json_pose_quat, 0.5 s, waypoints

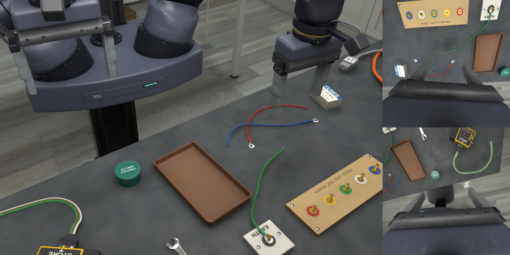R 423 -138 259, 0 0 -100, 0 -100 0, 110. L 502 247 170, -1 0 -100, 3 -100 0, 83. Camera 934 -165 567, -69 31 -65, 40 91 1
{"right": {"position": [0.423, -0.138, 0.259], "rotation": [0.000, 1.000, 0.000, -0.001], "gripper": 0.110}, "left": {"position": [0.502, 0.247, 0.170], "rotation": [0.000, 1.000, 0.013, -0.003], "gripper": 0.083}}

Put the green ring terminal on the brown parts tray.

{"right": {"position": [0.424, -0.138, 0.258]}, "left": {"position": [0.637, 0.115, 0.084], "rotation": [0.001, 0.997, 0.082, 0.000], "gripper": 0.024}}
